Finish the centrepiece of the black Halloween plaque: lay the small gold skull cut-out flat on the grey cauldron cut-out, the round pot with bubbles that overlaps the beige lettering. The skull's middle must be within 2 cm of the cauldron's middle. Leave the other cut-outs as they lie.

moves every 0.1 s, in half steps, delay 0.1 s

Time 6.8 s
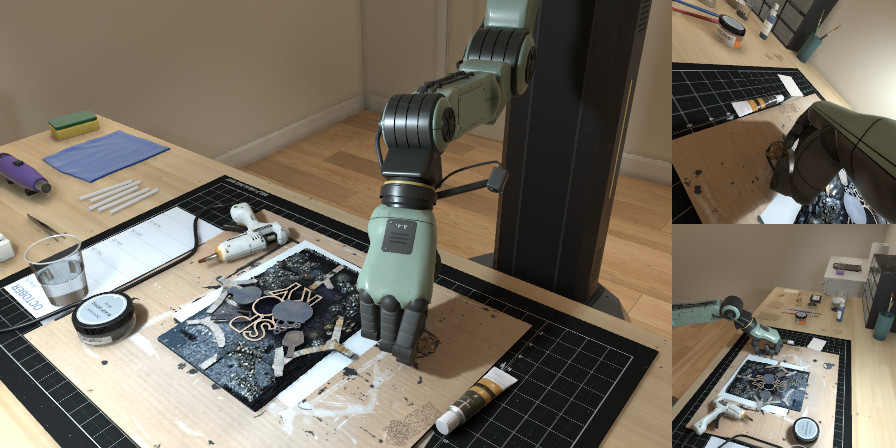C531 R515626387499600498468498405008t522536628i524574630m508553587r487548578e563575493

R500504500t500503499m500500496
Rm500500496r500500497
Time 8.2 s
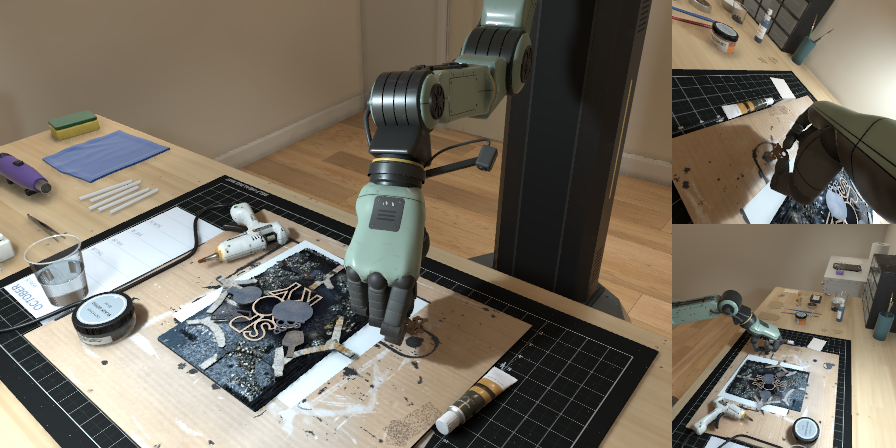C531 R510618389499600498468498405009t522536629i524574631m508554578r487550569e561574493

R412490533503500502500
R408496536503500502500
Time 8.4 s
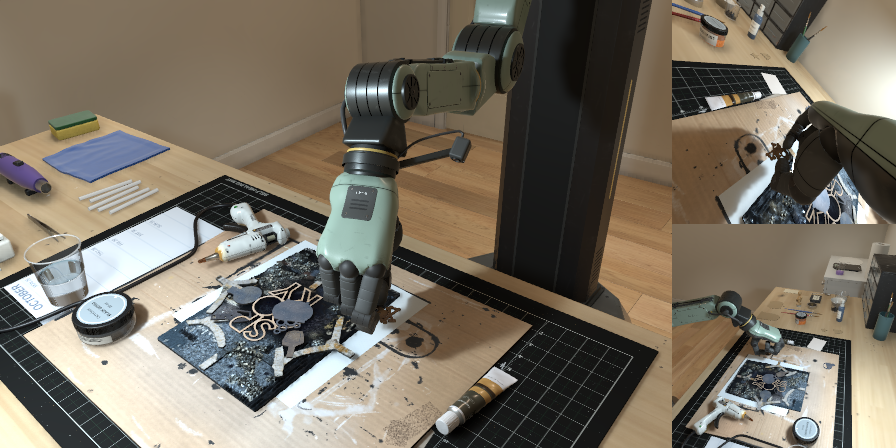C531 R502617392498600499468498405009t522536629i524574631m508554578r487550569e558573493

R409500534502500504500
R420506531
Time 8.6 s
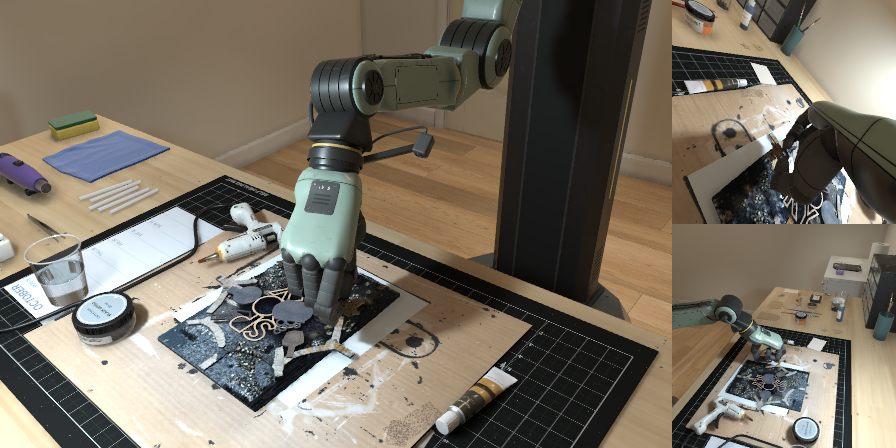C531 R489617397497600500468499405009t522536629i524574631m508554578r487550569e550570493

R432510527501500503500
R451516519
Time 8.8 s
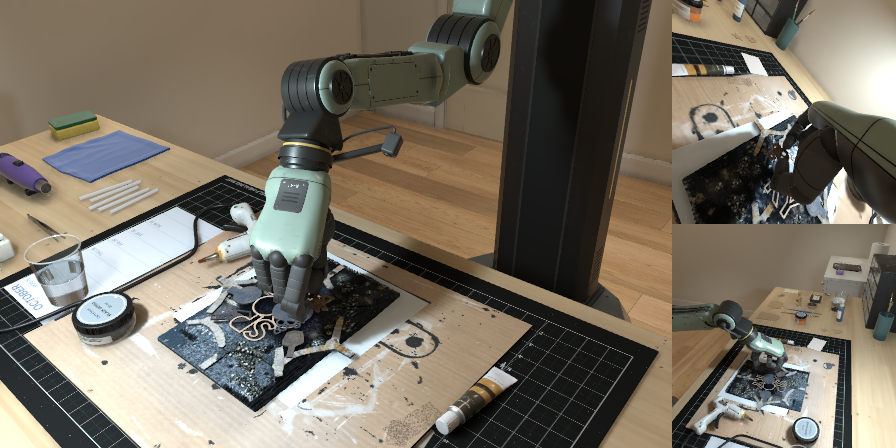C531 R481618400496600501468499405009t522536629i524574631m508554578r487550569e546568494

R467518513
R481520507
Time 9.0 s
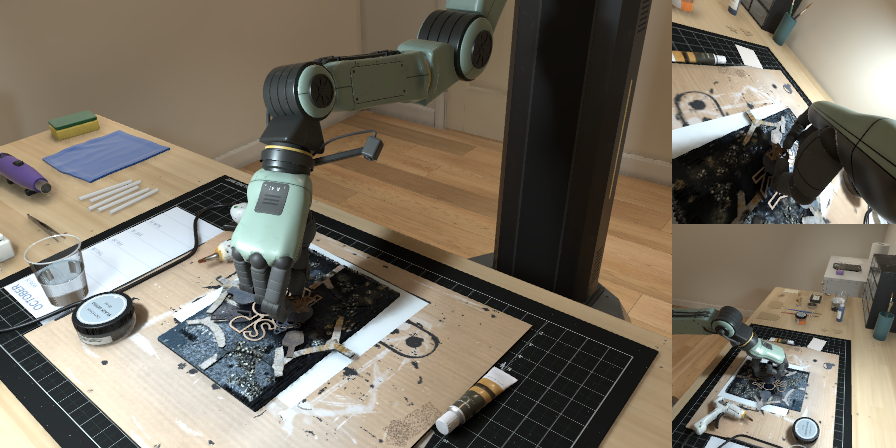C531 R478619401496600501468499405009t522536629i524574631m508554578r487550569e545567494

R493518503
R499512502
